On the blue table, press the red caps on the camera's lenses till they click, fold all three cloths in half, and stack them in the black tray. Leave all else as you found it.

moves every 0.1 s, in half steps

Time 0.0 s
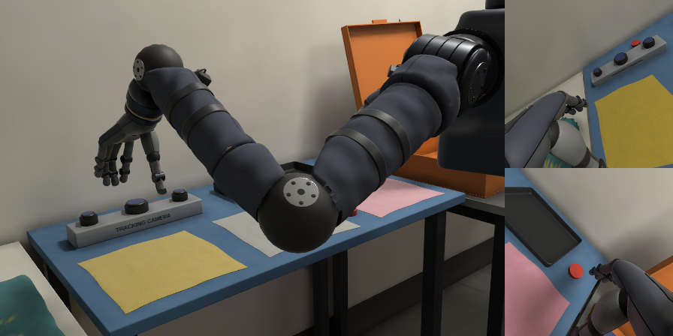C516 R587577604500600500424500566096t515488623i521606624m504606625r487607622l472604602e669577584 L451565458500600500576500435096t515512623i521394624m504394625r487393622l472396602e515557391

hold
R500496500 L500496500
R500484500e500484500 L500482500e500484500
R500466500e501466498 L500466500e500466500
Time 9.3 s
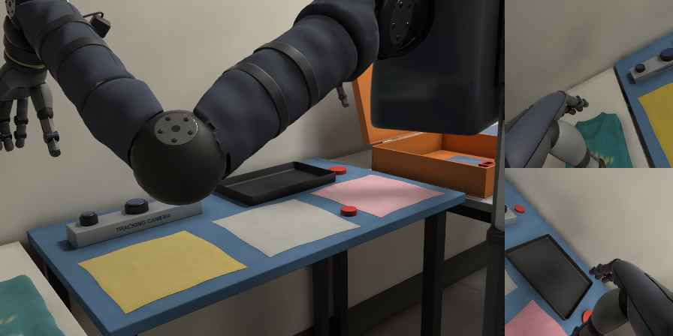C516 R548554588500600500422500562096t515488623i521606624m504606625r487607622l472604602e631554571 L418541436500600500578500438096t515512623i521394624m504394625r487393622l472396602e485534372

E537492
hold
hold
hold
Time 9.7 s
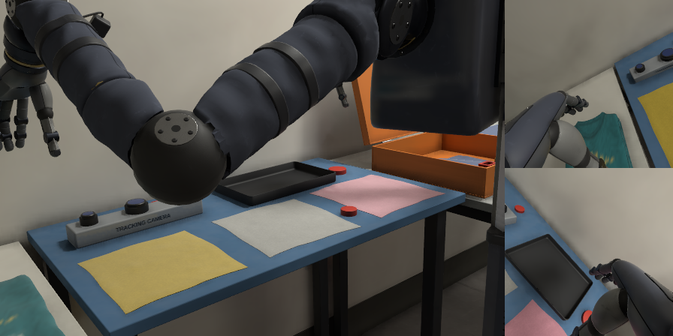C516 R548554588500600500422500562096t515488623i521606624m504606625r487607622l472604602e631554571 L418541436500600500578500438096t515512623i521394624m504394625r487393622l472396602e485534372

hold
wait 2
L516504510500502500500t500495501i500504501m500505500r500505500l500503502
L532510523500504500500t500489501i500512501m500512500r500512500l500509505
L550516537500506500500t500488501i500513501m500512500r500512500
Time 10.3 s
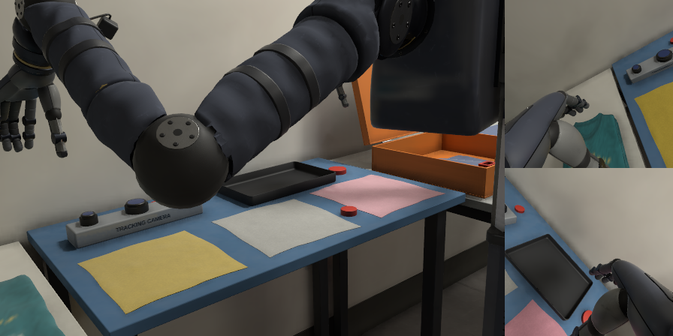C516 R548554588500600500422500562096t515488623i521606624m504606625r487607622l472604602e631554571 L422542439500600500577500436092t515507624i521400626m504399625r488399622l472399604e485535372

L565520545500508500500t500487500i500511500m500512500r500512500l501509504
L576522552500510500500t500488500i500511500m500512500r500512500l501510503
L579524557500510500500t500495500i500502500m500502500r500507500l500506502
L581524558502510499500t501479499i500511500m500506500r500506500l500506501
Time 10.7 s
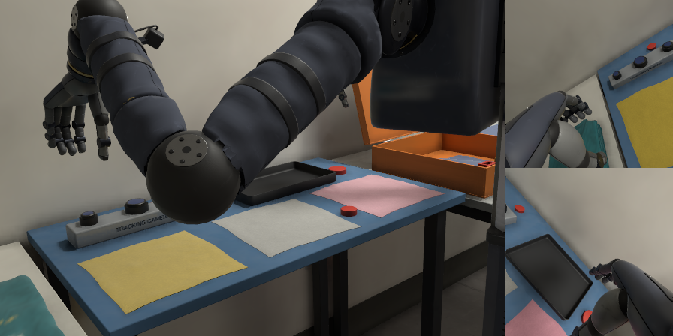C516 R549554588500600500422500562096t515488623i521606624m504606625r487607622l472604602e631554571 L437547450499600500573501431064t515492624i521414626m504413625r488414622l473412609e488540373

L581526558502510499500t500498500i500500499m500501500
L581526558500512500500t501482498i500510499m500507499
L581524558500512500500t499507500i500499500m500503500
L581524558502510499500m500502500
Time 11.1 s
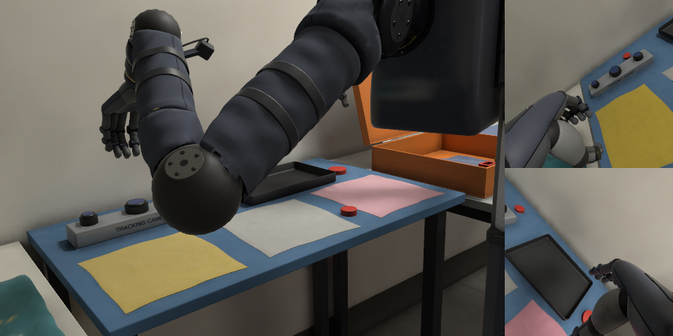C516 R549554588500600500422500562096t515488623i521606624m504606625r487607622l472604602e631554571 L455553463499600500567501425046t516479624i521420625m504418625r488416622l473414609e488544377

L579524557502510499500e496536542
L582524557500510500500t500504500e496540552
L582524557500510500500e497540559
L581524558500512500500
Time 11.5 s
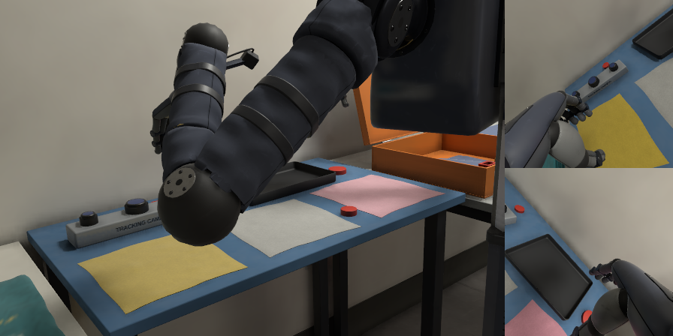C516 R548554588500600500422500562096t515488623i521606624m504606625r487607622l472604602e631554571 L473558476499600500561501421057t515489624i521417626m504417625r488416622l473414609e487552388

L581526558502512499500
L579526559502510499500
L579526559499510498500
L581524558500510500500
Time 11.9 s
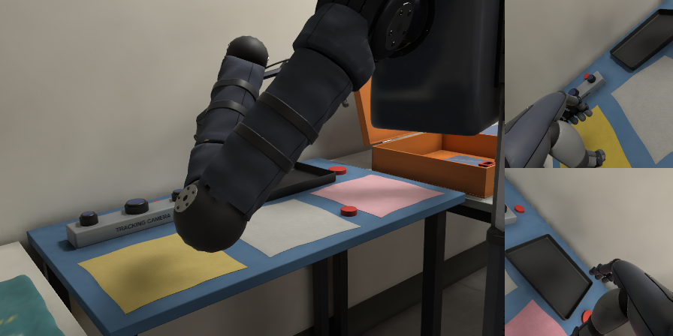C516 R549554588500600500422500562096t515488623i521606624m504606625r487607622l472604602e631554571 L491564489500600500554501416057t515489624i521417626m504417625r488416622l473414609e488562404

L582524557500510500500
L583524554500512500500
L581524555502512499500
L581524558502510499500
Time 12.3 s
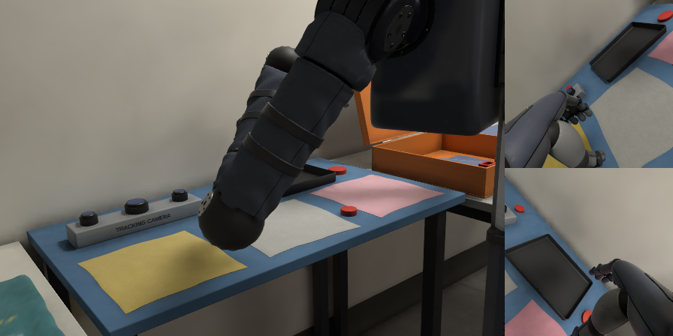C516 R549554588500600500422500562096t515488623i521606624m504606625r487607622l472604602e631554571 L509570502500600501547501412057t515489624i521417626m504417625r488416622l473414609e494569421

L581524558500510500500
L582524557500510500500
L582524557503510500500
L581526558503512500500
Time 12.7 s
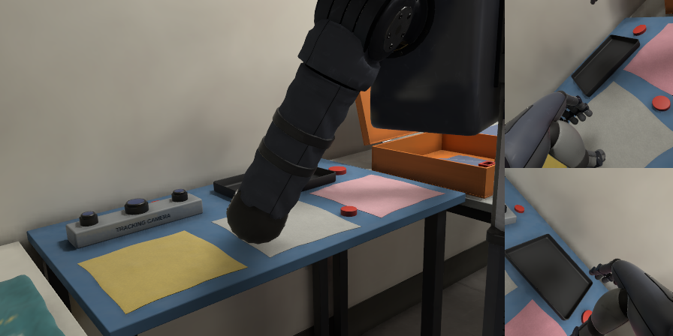C516 R549554588500600500422500562096t515488623i521606624m504606625r487607622l472604602e631554571 L527575515499600501540501408057t515489624i521417626m504417625r488416622l473414609e503573436

L579526557502512499500
L581524555500510500500
L579526557500510500500e542500551
L572534550502508499500e534500539
